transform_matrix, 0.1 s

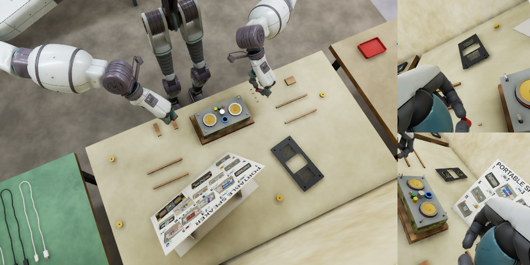R 440 -236 187, -1 0 -100, 82 57 -1, 2, tips 24 42 133, 27 74 135, 9 55 93. L 457 189 87, 1 0 -100, -95 -33 0, 0, tips 24 -44 134, 27 -71 136, 9 -56 79. Base. Camera 861 -262 1185, -29 12 -95, 41 91 -1
right matrix: -0.566 0.824 -0.006 0.440 0.824 0.566 -0.005 -0.236 0.000 -0.008 -1.000 0.187; gripper: 0.002; thumb: 0.024 0.042 0.133; index: 0.027 0.074 0.135; middle: 0.009 0.055 0.093
left matrix: 0.325 -0.946 0.006 0.457 -0.946 -0.325 -0.002 0.189 0.003 -0.005 -1.000 0.087; gripper: 0.000; thumb: 0.024 -0.044 0.134; index: 0.027 -0.071 0.136; middle: 0.009 -0.056 0.079
base: 0.000 0.000 0.000

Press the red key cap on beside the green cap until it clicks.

right matrix: -0.566 0.824 -0.007 0.439 0.824 0.566 -0.003 -0.236 0.002 -0.007 -1.000 0.187; index: 0.027 0.075 0.135; middle: 0.008 0.055 0.092
left matrix: 0.342 -0.940 -0.002 0.457 -0.940 -0.342 0.002 0.141 -0.003 0.001 -1.000 0.100; thumb: 0.025 -0.053 0.129; index: 0.029 -0.062 0.131; middle: 0.009 -0.056 0.078
